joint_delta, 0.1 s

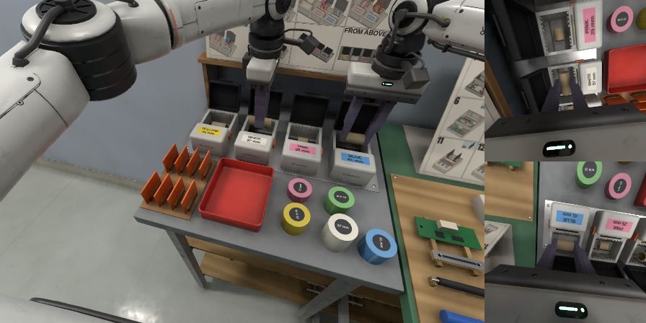R joints 101 21 -104 60 -76 86 -139, 593 -163 64, 0 0 -100, 5 100 0, 40. L joints 98 3 -99 41 102 -90 -56, 608 67 67, 0 -1 -100, -100 6 0, 24. Torso joints 283. Base. Head 12 49. Camera 147 17 426, 65 14 -75, 21 -98 0

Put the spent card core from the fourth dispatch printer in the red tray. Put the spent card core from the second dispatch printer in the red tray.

R533523510568510522545492 L539570507651514490581495 B500500500
